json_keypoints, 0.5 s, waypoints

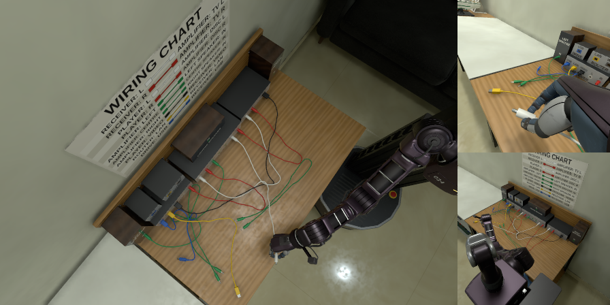R 652 -302 154, 43 26 -87, 52 -85 0, 3, tips 14 29 104, 13 50 105, 5 38 54, -9 35 48, -18 34 44. Base. Camera 663 -504 1240, -19 -15 -97, -60 80 0
{"arm": {"points": [600.4, -333.2, 257.4, 645.6, -292.0, 153.6, 657.4, -311.2, 153.5], "thumb": [13.6, 28.7, 104.5], "index": [13.2, 49.9, 105.1], "middle": [5.3, 37.8, 53.6], "ring": [-8.7, 35.0, 48.4], "little": [-18.1, 34.3, 44.0]}, "base": [0.0, 0.0, 0.000]}

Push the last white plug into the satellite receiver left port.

{"arm": {"points": [600.8, -333.6, 343.9, 646.4, -293.3, 240.0, 656.8, -310.3, 239.9], "thumb": [16.0, 42.5, 99.9], "index": [15.7, 36.3, 99.7], "middle": [5.4, 37.8, 52.6], "ring": [-8.7, 36.0, 47.4], "little": [-18.1, 35.2, 43.0]}, "base": [0.1, -0.2, 0.000]}
